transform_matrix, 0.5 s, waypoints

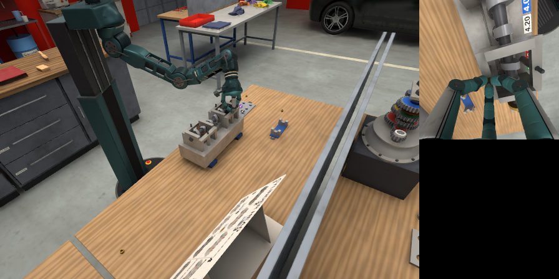R 640 -115 181, 0 -1 -100, -26 97 -1, 7, tips 0 -12 152, 10 6 152, -10 6 152. Base. Camera 690 -1065 799, -14 75 -65, 99 13 -6
matrix: -0.966 -0.259 0.003 0.640 -0.259 0.966 -0.005 -0.115 -0.002 -0.006 -1.000 0.181; gripper: 0.007; thumb: 0.000 -0.012 0.152; index: 0.010 0.006 0.152; middle: -0.010 0.006 0.152
base: 0.000 0.000 0.000

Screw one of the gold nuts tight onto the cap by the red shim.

matrix: -0.990 -0.143 0.003 0.639 -0.143 0.990 -0.002 -0.114 -0.003 -0.003 -1.000 0.183; gripper: 0.000; thumb: 0.000 -0.005 0.149; index: 0.002 0.001 0.148; middle: -0.002 0.001 0.148
